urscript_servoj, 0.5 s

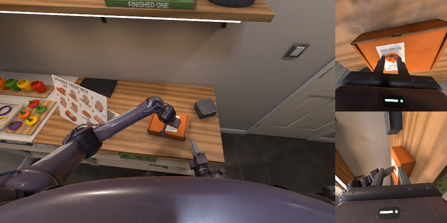R joints -5 45 -84 107 72 -5 -63, 343 -133 132, 96 16 -24, -24 -4 -97, 40. L joints 42 15 -65 80 -62 -52 95, 489 -28 94, 27 -14 -95, 47 88 0, 32. Torso joints 933. Base. Head 0 56. Camera 127 -2 771, 56 0 -83, 0 -100 0
servoj([-0.0897, 0.7832, -1.4654, 1.8709, 1.2533, -0.0884, -1.1014]) # right
rq_move(163) # right
servoj([0.7276, 0.2580, -1.1271, 1.3966, -1.0826, -0.9069, 1.6590]) # left
rq_move(180) # left
set_torso([0.933])
set_base([0.000, 0.000, 0.0000])
set_head([-0.0014, 0.9763])

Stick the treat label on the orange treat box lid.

servoj([-0.0887, 0.7837, -1.4648, 1.8699, 1.2512, -0.0901, -1.0995]) # right
servoj([0.6898, 0.2872, -1.1545, 1.4359, -1.0344, -0.9169, 1.6462]) # left
set_base([0.000, 0.000, -0.0001])
set_head([0.0001, 0.9763])
